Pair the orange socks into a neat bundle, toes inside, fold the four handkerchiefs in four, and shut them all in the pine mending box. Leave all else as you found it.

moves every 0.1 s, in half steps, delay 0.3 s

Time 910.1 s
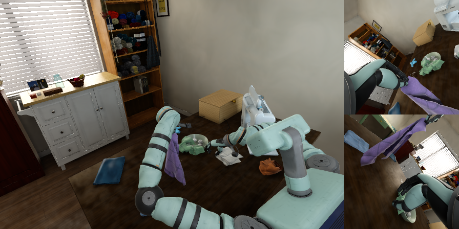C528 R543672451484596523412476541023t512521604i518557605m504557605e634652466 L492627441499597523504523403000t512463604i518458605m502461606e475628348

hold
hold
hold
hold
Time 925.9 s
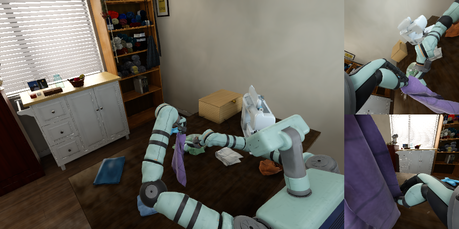C528 R494674454436566461442491581004t513532604i518549605m504548604e607672455 L502630441498598517452514414000t512464604i518458605m502461606e477630356

Rm500497499
Ri500495498
hold
hold
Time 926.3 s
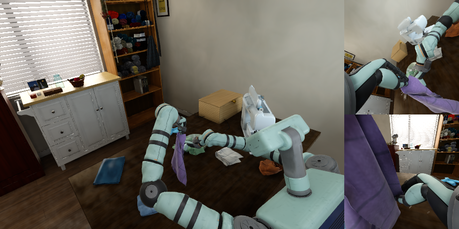C528 R494674454436566461442491581000t514535604i517546605m504544603e607672455 L502630441498598517452514414000t512464604i518458605m502461606e477630356

hold
hold
hold
hold
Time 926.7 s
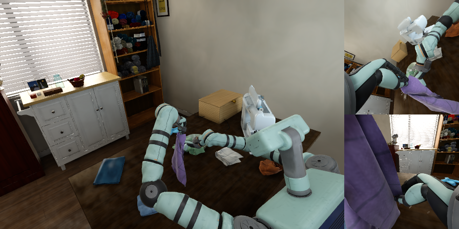C528 R494674454436566461442491581000t513534604i518545604m504543603e607672455 L502630441498598517452514414000t512464604i518458605m502461606e477630356

hold
hold
hold
R517494505505500497500 L502498498
R530492512507500493500 L502500498500498500500
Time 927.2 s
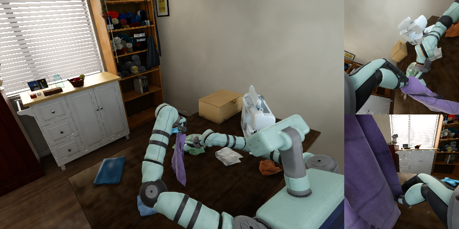C528 R494674454436566461442491581000t513534604i518545604m504543603e607672455 L502630441498598517452514414000t512464604i518458605m502461606e477630356

R536492513507498493500 L502500498500496500500
R538490515509498494500 L500500498500496498500
R540488516510498492500 L500502498500496498500
R540488516510498490500 L500502498500496498500
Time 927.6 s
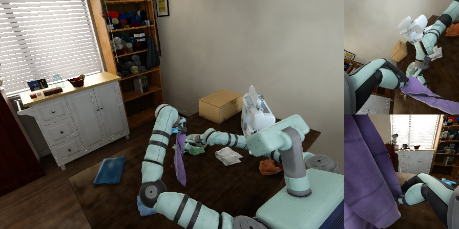C528 R499673456438570464442490581000t513534604i518545604m504543603e609671457 L502630441498598517453514413000t512464604i518458605m502461606e477630356

R540486514512498490500 L498502498500496498500
R540484514512498490500 L498502498500496500500
R540482514512498490500 L500502498500496500500
R540480512512498490500 L500504498500496498500
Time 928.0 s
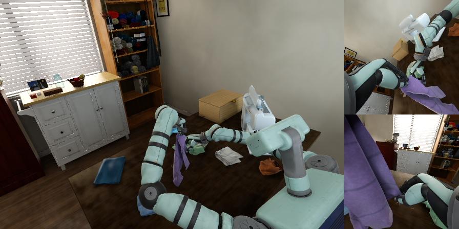C528 R507672460443576469440487579000t513534604i518545604m504543603e615668460 L502631441499598518456515412000t512464604i518458605m502461606e476631355

R540478512514500489500 L498504498500494498500
R540474512514500489500 L498504498500494498500
R541470510514500489500 L498504498500494498500
R539468508514500489500 L498504498500494498500
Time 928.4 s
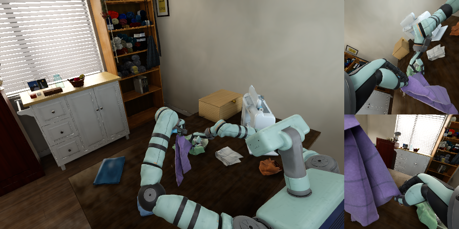C528 R516669463450583476438484577000t513534604i518545604m504543603e622664463 L501633441499598518459516410000t512464604i518458605m502461606e475632353

R538466505514500489500 L498504500500494498500
R534464503515500487500 L498504500500494498500
R526466501514500489500 L498504498500494498500
R522466500516500489500 L498506498501492496500
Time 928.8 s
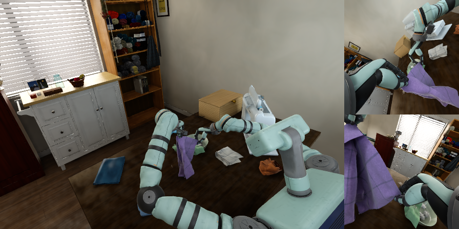C528 R525663466457589486437481575000t514533604i518545604m504543603e627657464 L500635441500598518464516408000t512463604i518458605m502460606e475633352

R519466498514500489500 L498506498503492496500
R517466495514500489500 L498506498502494498500
R515466497514502489500 L498506498500494498500
R513468496512502490500 L498504500501494496500
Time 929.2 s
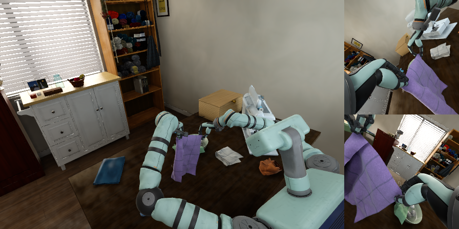C528 R531656467465594497435478573000t514534604i518545604m504542603e629650465 L499637441501598518469518407000t512463604i518458605m502460606e474633351

R511468496512502490500 L498504500501494496500
R511468496512502490500 L498506498500494498500
R509470494512500492500 L498506498500496498500
R509472494511500494500 L498504498502496498500i499506498
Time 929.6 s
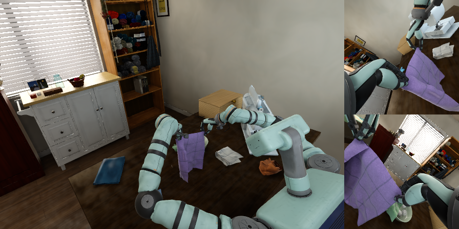C528 R533649466473596507434476571000t514534604i518545604m504542603e628643464 L499638441503598519474520406000t512463604i518458605m502460606e473635349

R507474495509500494500 L500504498502496498500t501493498i499507498
R505474495509502494500 L500502498500496498500t502492497m502505497
L500500498t502491497i498508497m502506497
R504494499 Lt502490496i498508497
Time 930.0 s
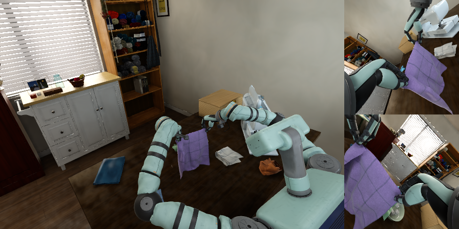C528 R535643466479597515433474569000t514534604i518545604m504542603e627637463 L498640441504598520477521405000t512463604i519458605m502460606e472636348

Lt501491497
R502496498 Lt501494498i499506498m500505497
Li499505498
Lt501494498
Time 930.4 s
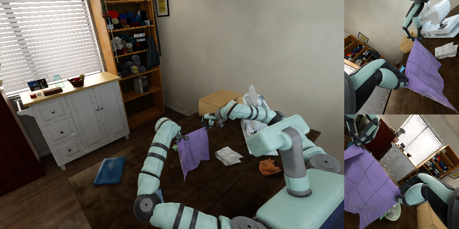C528 R536641465481596519433474569000t514534604i518545604m504542603e625634462 L498641441505598520479521405000t512463604i518459605m504459607e472636348

Lm500505498
hold
hold
hold
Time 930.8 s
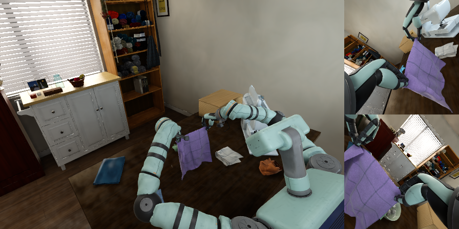C528 R535641465481596519433474569000t514534604i518545604m504542603e625634462 L498641441505598520479521405000t512464605i518459605m504459607e472636348

hold
hold
R514498491500500498500 L512498490
R526498481 L524498480498500502500
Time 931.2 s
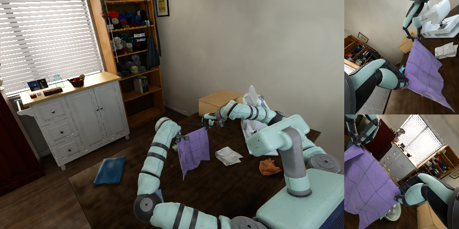C528 R535641465481596519433474569000t514534604i518545604m504542603e625634462 L498641441505598520479521405000t512464605i517459605m503460607e472636348

R531496475498500500500 L529496475
R532496474 L532496474498498500500t502492497i500506498
R532498474498500498500 L532498474498500500500t502491497m501505497
R532500474 L530500471496500501500t502489497i499507498
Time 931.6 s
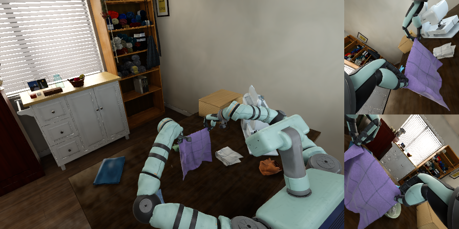C528 R539641463482597519432474569000t514534604i518545604m504542603e627633462 L501641439504598520479520404000t512464605i517459605m503460607e472636346

R532500472496500497500 L530500469t502488496i498507497
R532500470 L532500470t502488495m500506496
R533502468498500498500 L533502468496500499500i499509496m500507496
R531502467498500498500 L533502466
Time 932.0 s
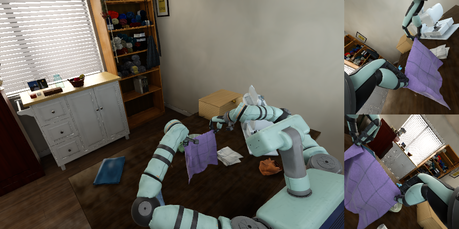C528 R545642457483597518432475569000t514534604i518545604m504542603e632631462 L508642433503598518479518404000t512464605i518459605m504460607e472634343

R529502465496500497500 L529504465496500501500t502488496
R530504461496500497500 L528504463
R531506457 L531504457496502501500
R533506454499500496500 L532506451
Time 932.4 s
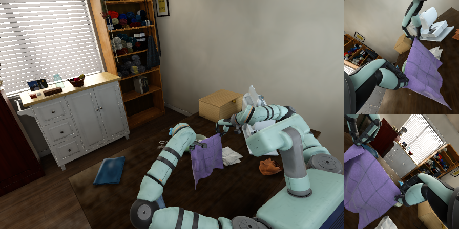C528 R552643450484597516432477570000t514534604i518545604m504542603e637627462 L514643426504599516479517404000t512463604i519460605m503460607e471632339

R534510452497500495500 L534510450
R534514450 L534514450496500499500
R528518459496500497500 L529518457
R520520471 L520522471496500501500
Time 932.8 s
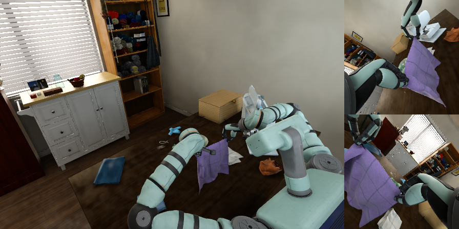C528 R558645440486598515432479570000t514534604i518545604m504542603e640623460 L521645416503599514479515403000t511463604i519460605m503459607e471631334

R506526491497500495500 L506528491
R494534511495500495500 L494534511496500501500
R484540528 L483540527
R479540537496498497500e492560521 L477540536498500500500
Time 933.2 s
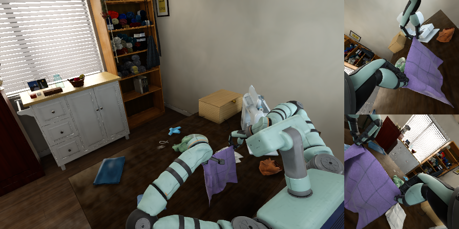C528 R563650432487598513431481570000t514534604i518545604m504542603e641619459 L526650408502599512479513403000t511463604i519460605m503459607e471630329

R477540536496498497500 L477540536498500502500
R479538535498500498500 L479538535498500502500
R479536535498502498500 L477536532498498502500
R477534536498500498500 L477536534498500502500
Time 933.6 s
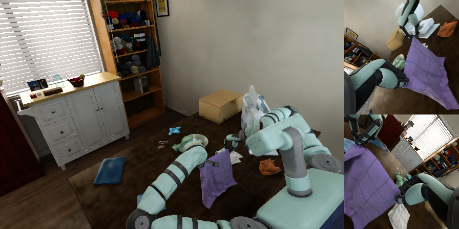C528 R559659439490599510430486570000t514534604i518545604m504542603e640627462 L522659415503599510479510403000t511463604i519460605m503459607e470634331

R477534536498500500500 L477534536498500502500
R478534539498500500500 L477534536
R479534537498500498500 L477534534498500502500
R479534537498500498500 L477532534498500502500
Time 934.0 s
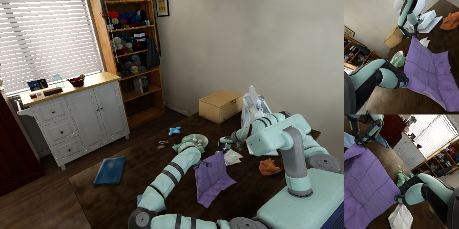C528 R554668446493599508430489571000t514534604i518545604m504542603e638636464 L517668422502600507478508403000t511463604i519460605m503459607e469640336

R479534537498500498500 L477534534498498502500
R479534533498500500500 L477536532
R481534533498500500500 L480534531498500502500
R482534531498500498500 L480534531
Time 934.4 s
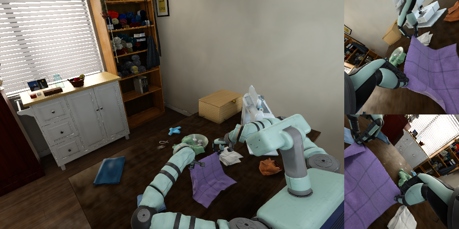C528 R549676455495600505430493571000t514534604i518545604m504542603e636645465 L512676430502600505478505403000t511463604i519460605m503459607e469645342

R482534531498500498500 L480536529498500502500
R482534529498500498500 L483536527
R482534529498500498500 L483534527500498502500
R484532528498500500500 L483532525498498502500
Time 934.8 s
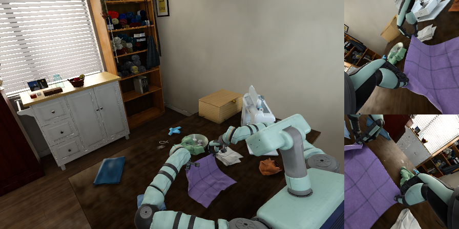C528 R544685462497600503430496571000t514534604i518545604m504542603e634651465 L507685438501600503478503402000t511463604i519460605m503459607e470650347

R484530528498500500500 L483532525498500502500
R484530528498500498500 L483530525498500502500
R485530526497500495500 L483528525495500503500
R484528528495500495500 L485528526495500503500
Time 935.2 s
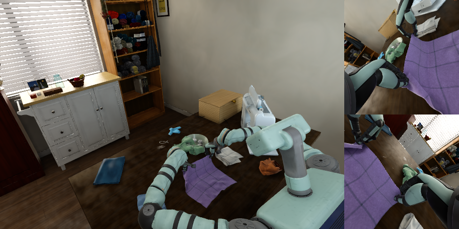C528 R540693468499600501430499571000t514534604i518545604m504542603e631657465 L503693444501600501479501402000t511463604i519460605m503459607e472655351

R485526526493500495500 L485526524495500503500
R487524526495500495500 L486524522495500503500
R487522524495500493500 L486522522495498503500
R488522522495500493500 L486522522493498503500
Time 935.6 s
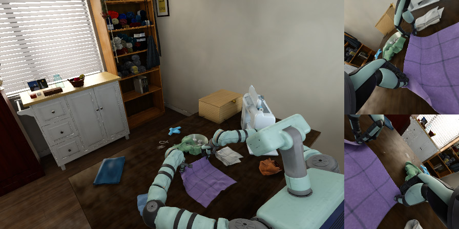C528 R536700474503600496430505571000t514534604i518545604m504542603e627661464 L499700450500600497478497402000t511463604i519460605m503459607e474659357

R488520522497500495500 L486522520494500501500
R490518520496500497500 L488518518496500501500
R496510511498502498500 L494508509
hold
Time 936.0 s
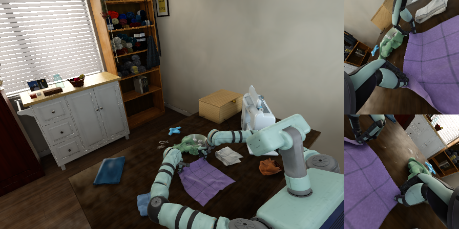C528 R533706479508599492430512570000t514534604i518545604m504542603e622663462 L496706455499600492479492403000t511463604i519460605m503459607e477662363

L500496498
hold
hold
hold
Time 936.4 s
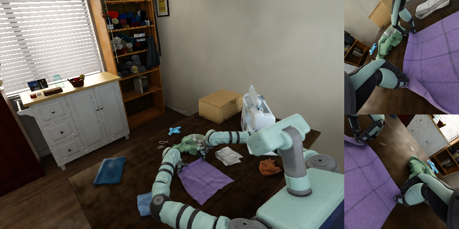C528 R532708481510599490431514571000t514534604i518545604m504542603e619664461 L495708457498600490479490403000t511463604i519460605m503459607e479663366

Lt502495498i499503499m501502498
Lt502505500i499494501m501493499
Lt501513500i500487501m501488500
R502496500 Lt501514500i499488500m500487500
Lm500491499
Lt500505500m500496498
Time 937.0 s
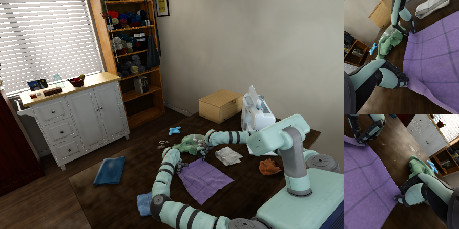C528 R532708481510599490431514571000t514534604i518545604m504542603e619664461 L495708457498600490479490403000t512463604i519457606m503457607e479663366

Lt500501500m500499499
hold
hold
L500494500m500501500
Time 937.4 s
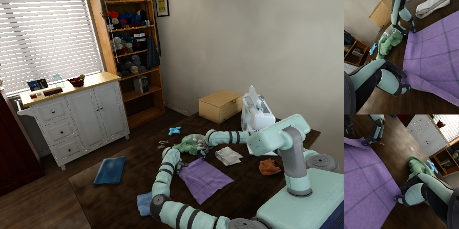C528 R532708481510599490431514571000t514534604i518545604m504542603e619664461 L495708457498600490479490403018t513476604i518446606m503445605e479663366

L500492502
L498488502
L494484499
L492480498
L492470498
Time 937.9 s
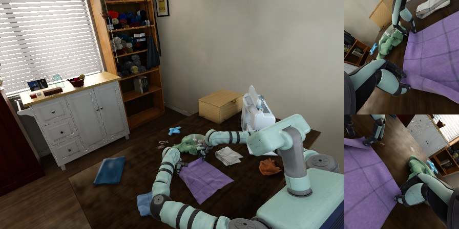C528 R532708481510599491431514571000t514534604i518545604m504542603e619664461 L495708457498600491479490403018t513476604i518445606m503445605e479663366

L493458497
L495450495
L495448495
L497464495
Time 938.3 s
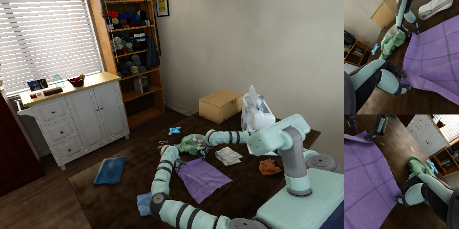C528 R532708481510599490431514571000t514534604i518545604m504542603e619664461 L493703457498600491479490403018t513476604i518445606m503445605e479661366

hold
hold
hold
L502496498
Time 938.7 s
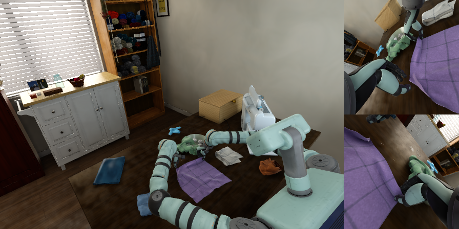C528 R532708481510599491431514571000t514534604i518545604m504542603e619664461 L491694457498600491479490403018t513476604i518445606m503445605e478656366

hold
hold
hold
hold
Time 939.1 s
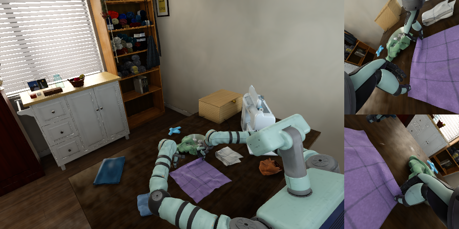C528 R532708481510599491431514571000t514534604i518545604m504542603e619664461 L491694457498600491479490403018t513476604i518445606m503445605e478656366

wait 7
Rt499497500i500503501m500506503
Rt499490500i500510501m500514503
Rt499486500i500514501m500516502
Rt500491500i500509500m500509500
Rt500497500i500503500m500502500
hold
hold
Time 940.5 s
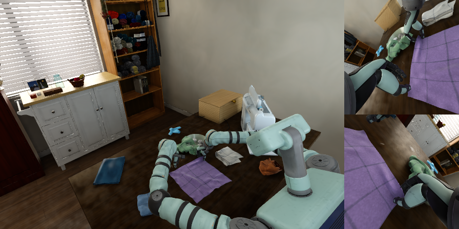C528 R532708481510599491431514571014t513526604i518553605m504554605e619664461 L491694457498600491479490403018t513476604i518445606m503445605e478656366

R500496500
R500496502
R497496506
R495496507
R496494511
